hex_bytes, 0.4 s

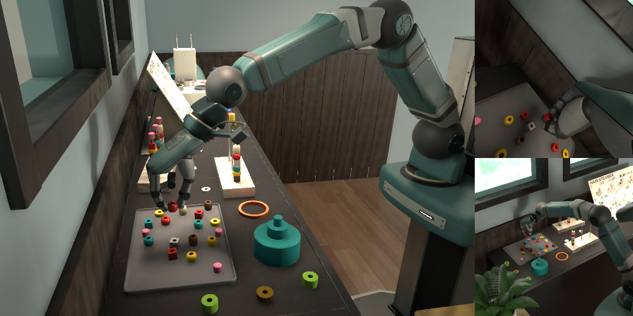R -121 355 621, -1 100 -1, -93 -1 -37, 5, tips 15 33 124, 16 61 125, 6 44 65. Base. Camera 454, 0 39 92, 100 0 0

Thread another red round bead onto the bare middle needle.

4DC52B63E81080D957FFF80080080080080080080180D7EA800800800
